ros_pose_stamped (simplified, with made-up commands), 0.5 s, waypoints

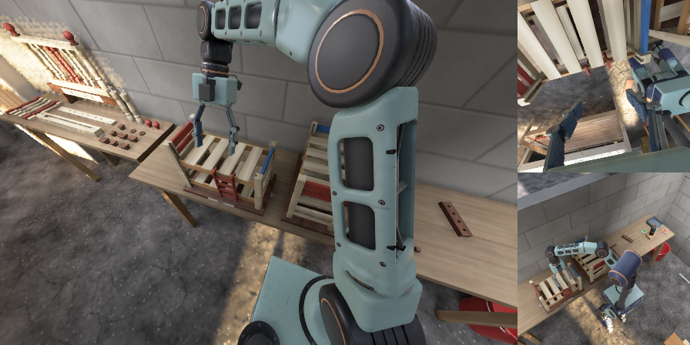R 294 415 355, -42 -1 -91, 2 -100 0, 96. Base. Camera -10 161 715, 57 21 -80, 35 -94 0
pose: {position: {x: 0.2937, y: 0.4153, z: 0.3554}, orientation: {x: 0.977, y: 0.010, z: -0.214, w: 0.004}}
gripper: {position: 0.0961}
base: {forward: 0.0000, left: 0.0000, turn_left: 0.000}

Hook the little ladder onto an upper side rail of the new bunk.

finished: true
